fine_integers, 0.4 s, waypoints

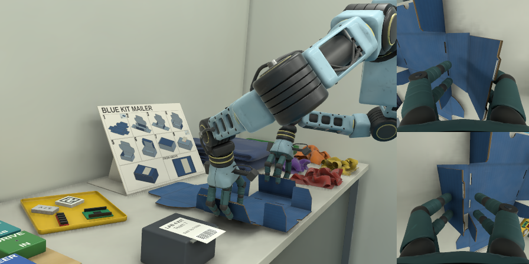R 403 -71 62, -5 37 -93, -12 92 38, 39, tips 18 -27 131, 19 28 131, -19 28 131, -19 -27 131. L 356 256 61, 4 -37 -93, -12 92 -37, 39, tips 19 27 131, 19 -28 131, -19 -28 131, -19 27 131. Base. Camera -199 1068 392, 63 -76 -15, -76 -64 6
40278,-7063,6165,2022,-30510,-5957,3917,1835,-2702,13119,1857,2834,13066,-1857,2779,13071,-1857,-2708,13127,35632,25582,6066,-1970,30592,-5930,3864,1892,2716,13078,1857,-2769,13102,-1857,-2791,13105,-1857,2697,13074,0,0,0

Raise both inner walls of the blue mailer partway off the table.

40376,-8174,5428,2020,-30510,-5965,2499,1900,-2338,13033,1857,1653,13076,-1857,1648,13082,-1857,-2212,13023,35600,25899,6011,-1940,30449,-6359,3232,1826,2713,13104,1857,-2069,13102,-1857,-2091,13105,-1857,2796,13074,1,-2,0
